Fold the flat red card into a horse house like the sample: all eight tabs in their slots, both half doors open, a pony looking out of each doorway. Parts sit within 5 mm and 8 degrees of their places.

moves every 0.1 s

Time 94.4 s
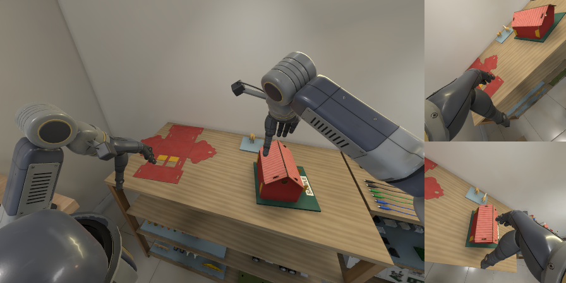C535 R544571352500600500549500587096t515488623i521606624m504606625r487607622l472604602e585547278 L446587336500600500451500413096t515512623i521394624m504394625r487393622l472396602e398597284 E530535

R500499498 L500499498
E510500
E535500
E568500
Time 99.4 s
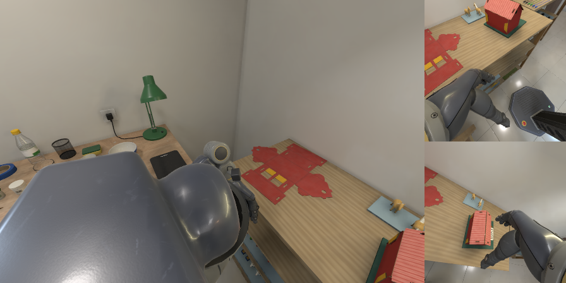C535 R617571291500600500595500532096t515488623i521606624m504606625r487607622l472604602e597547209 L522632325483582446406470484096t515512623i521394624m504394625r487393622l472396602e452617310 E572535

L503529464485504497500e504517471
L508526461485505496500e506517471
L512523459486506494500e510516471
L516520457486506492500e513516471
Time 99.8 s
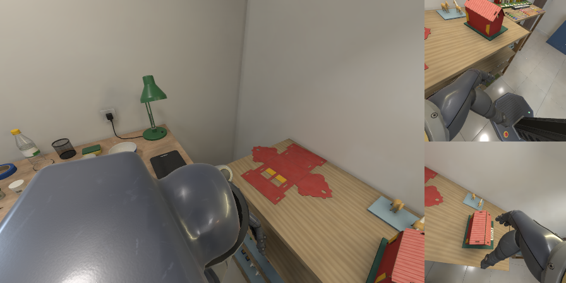C535 R617571291500600500595500532096t515488623i521606624m504606625r487607622l472604602e597547209 L527643307483569430403476499096t515512623i521394624m504394625r487393622l472396602e455624296 E572535

L520515456487507491500e516516472
L524509457488507489500e520515474
L528504458489508488500e523514476
L531500459490508487500e526513479
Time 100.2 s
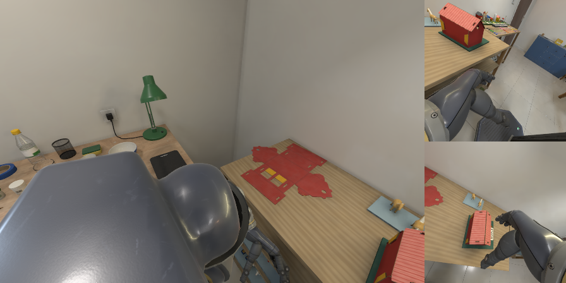C535 R617571292500600500595500531096t515488623i521606624m504606625r487607622l472604602e597547209 L539647288485558420401494514096t515512623i521394624m504394625r487393622l472396602e464631285 E572535

L533495461492508485500e528512481
L535490464494509484500e531512484
L536486468495509483500e533510489
L536483472497509483500e533508493
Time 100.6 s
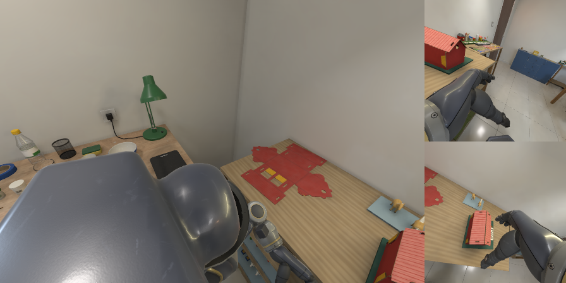C535 R617571292500600500595500532096t515488623i521606624m504606625r487607622l472604602e597547209 L555642273488554417406520527096t515512623i521394624m504394625r487393622l472396602e477636278 E572535

L535481475500509483500e534507496
L533480479502508483500e534506500
L532479483503508483500e533504505
L530479486505509483500e533501509
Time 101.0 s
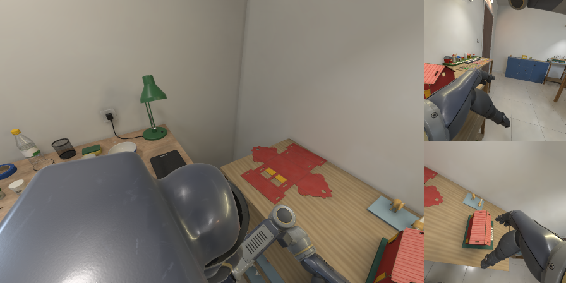C535 R617571292500600500595500532096t515488623i521606624m504606625r487607622l472604602e597547209 L570633265491560420419542540096t515512623i521394624m504394625r487393622l472396602e492639278 E572535

L527481489507509484500e532500513
L524482492509508484500e529499516
L522484496510508485500e527497519
L519487498511508487500e525495522
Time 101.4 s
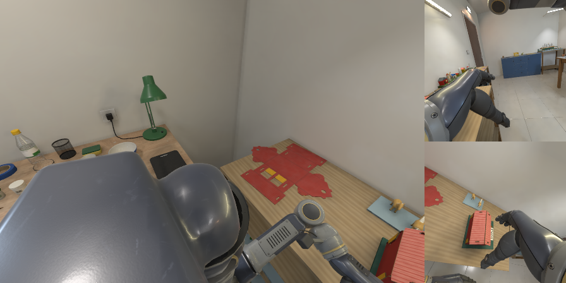C535 R616571291500600500595500532096t515488623i521606624m504606625r487607622l472604602e596547209 L581626263496572431436552557096t515512623i521394624m504394625r487393622l472396602e505638285 E572535

L517491501512507489500e522494524
L515494504513507490500e520493525
L512497507513507491500e517492526
L510500509514506492500e513491527
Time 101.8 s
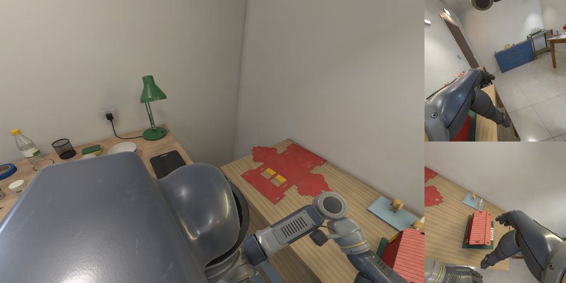C535 R616571291500600500595500532096t515488623i521606624m504606625r487607622l472604602e596547209 L588625266501585447451547573096t515512623i521394624m504394625r487393622l472396602e514635296 E572535

L508503511514505493500e511490528
L506505513514505495500e508489527
L504507515514505496500e507488527
L503508516513505497500e505487526
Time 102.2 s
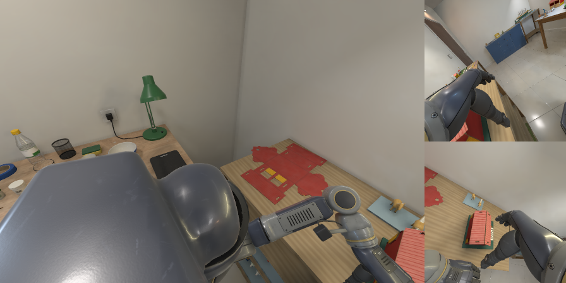C535 R616571291500600500595500532096t515488623i521606624m504606625r487607622l472604602e596547209 L591628273504594466460532586096t515512623i521394624m504394625r487393622l472396602e517630308 E572535

L501509517512504498500e503488524
L500510518512503499500e501488522
L499510517512503500500e500488521
L497510517510503501500e500488519
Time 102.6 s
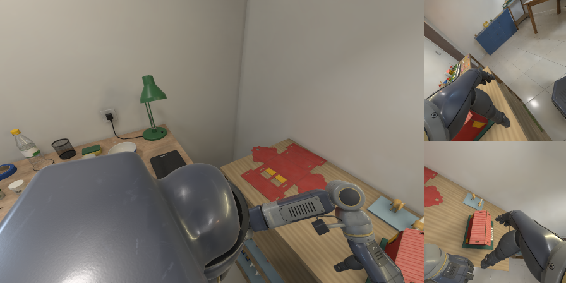C535 R616571291500600500595500532096t515488623i521606624m504606625r487607622l472604602e596547209 L591633282503599483465517592096t515512623i521394624m504394625r487393622l472396602e517625318 E572535

L497510516509503501500e499489517
L497509515508502501500e498490515
L496507514507502501500e498492513
L496506512506502501500e498493511
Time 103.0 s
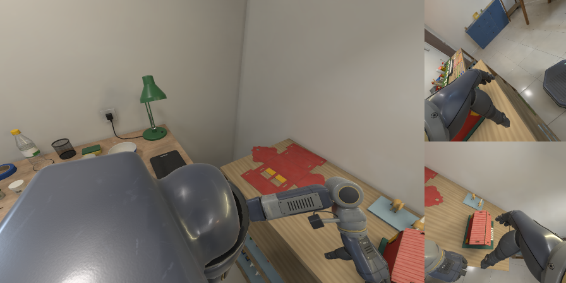C535 R616571291500600500595500532096t515488623i521606624m504606625r487607622l472604602e596547209 L590637290501600495468505595096t515512623i521394624m504394625r487393622l472396602e516621325 E572535

L497505509505501501500e499494508
L497503506504500500500e499495506
L498502504503500500500e499497504
Le501497503
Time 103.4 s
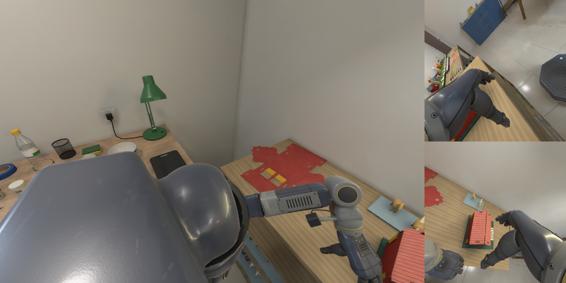C535 R616571291500600500595500532096t515488623i521606624m504606625r487607622l472604602e596547209 L589639293500600500469500595096t515512623i521394624m504394625r487393622l472396602e515619327 E572535

L499500499
hold
hold
L499499499
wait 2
L498498498
